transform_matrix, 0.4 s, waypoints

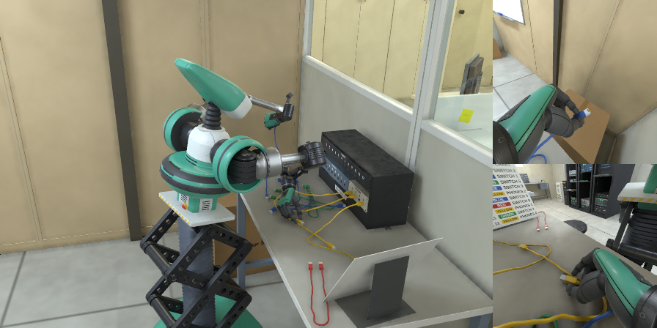R 377 -143 775, 13 -61 -78, -96 -26 4, 9, tips 15 30 124, 16 64 125, 6 43 74, -10 40 66, -21 39 60. L 645 377 992, 58 43 -69, 59 -81 0, 1, tips 19 -35 124, 16 -57 125, 7 -45 63, -10 -43 56, -22 -42 51. Base. Camera -732 -1405 1776, 51 76 -41, 83 -56 0
right matrix: 0.231 -0.964 0.131 0.377 -0.746 -0.262 -0.612 -0.143 0.625 0.043 -0.780 0.775; gripper: 0.009; thumb: 0.015 0.030 0.124; index: 0.016 0.064 0.125; middle: 0.006 0.043 0.074; ring: -0.010 0.040 0.066; little: -0.021 0.039 0.060
left matrix: 0.559 0.588 0.585 0.645 0.403 -0.809 0.429 0.377 0.725 -0.004 -0.689 0.992; gripper: 0.001; thumb: 0.019 -0.035 0.124; index: 0.016 -0.057 0.125; middle: 0.007 -0.045 0.063; ring: -0.010 -0.043 0.056; little: -0.022 -0.042 0.051
base: 0.000 0.000 0.000

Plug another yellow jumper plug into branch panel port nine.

right matrix: 0.231 -0.964 0.132 0.377 -0.746 -0.262 -0.612 -0.143 0.624 0.043 -0.780 0.775; gripper: 0.007; thumb: 0.015 0.032 0.124; index: 0.016 0.062 0.125
left gripper: 0.000; thumb: 0.019 -0.057 0.115; index: 0.020 -0.037 0.115; ring: -0.011 -0.043 0.056; little: -0.022 -0.042 0.050
